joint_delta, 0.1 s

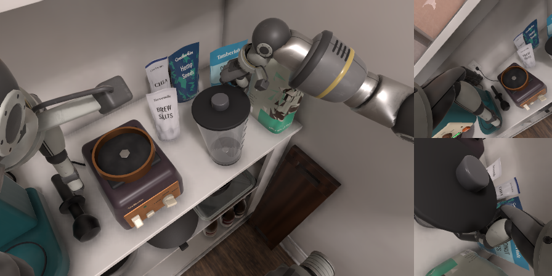R joints 47 16 -35 72 27 -80 -13, 645 -142 175, -5 -33 -94, 81 54 -23, 1, tips 15 31 102, 17 41 103, 3 48 105, -11 42 102, -24 70 92. L joints 59 54 -38 113 56 -94 40, 537 262 399, 0 0 -100, -100 0 0, 81, tips 13 10 103, 18 -89 104, 3 -89 105, -11 -90 102, -24 -88 86. Torso joints 393. Camera 312 223 652, 45 -36 -82, -61 -79 1

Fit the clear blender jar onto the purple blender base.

R476501505546451461600499t498531482i500486493m501485492r501496498l500500500
